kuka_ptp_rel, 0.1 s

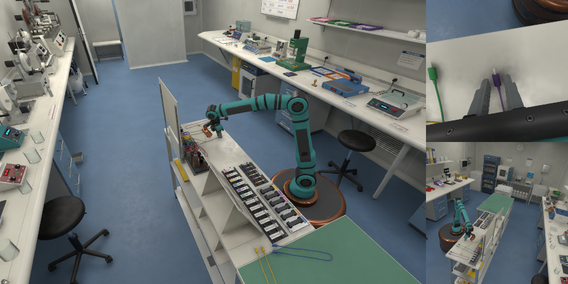R joints 36 12 97 -11 82 -42, 575 -422 19, -26 -4 -96, -15 99 0, 24. Camera 1104 882 981, -28 -76 -59, -94 35 -1

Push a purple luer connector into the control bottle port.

PTP_REL {A1 -0.03, A2 0.08, A3 -0.04, A4 0.00, A5 -0.04, A6 0.04}
